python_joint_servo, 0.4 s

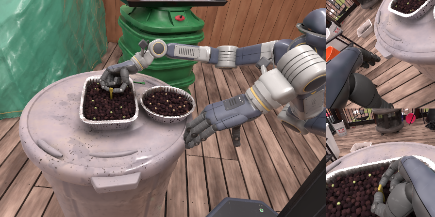R joints 42 65 -68 60 84 -41 26, 703 -188 880, 16 71 -69, 98 -18 4, 5, tips 18 31 107, 18 58 109, 7 45 62, -10 43 56, -22 42 51. L joints -79 65 55 127 -65 -101 -29, 390 86 963, 0 0 -100, -100 0 0, 96, tips 15 12 123, 21 -106 124, 4 -106 125, -13 -107 122, -28 -104 102. Torso joints 488. Camera 529 478 1327, -2 -81 -59, -99 -5 11
right.servo_j([0.731, 1.130, -1.192, 1.054, 1.470, -0.714, 0.459])
right.gripper.move(0.005)
right.move_thumb(0.018, 0.031, 0.107)
right.move_index(0.018, 0.058, 0.109)
right.move_middle(0.007, 0.045, 0.062)
right.move_ring(-0.010, 0.043, 0.056)
right.move_little(-0.022, 0.042, 0.051)
left.servo_j([-1.378, 1.127, 0.965, 2.219, -1.131, -1.759, -0.499])
left.gripper.move(0.096)
left.move_thumb(0.015, 0.012, 0.123)
left.move_index(0.021, -0.106, 0.124)
left.move_middle(0.004, -0.106, 0.125)
left.move_ring(-0.013, -0.107, 0.122)
left.move_little(-0.028, -0.104, 0.102)
torso.move(0.488)

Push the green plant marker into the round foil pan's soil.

right.servo_j([0.731, 1.131, -1.193, 1.054, 1.470, -0.714, 0.460])
right.gripper.move(0.023)
right.move_thumb(0.017, 0.020, 0.106)
right.move_index(0.017, 0.074, 0.108)
right.move_middle(0.007, 0.043, 0.069)
right.move_ring(-0.010, 0.042, 0.060)
right.move_little(-0.022, 0.041, 0.055)
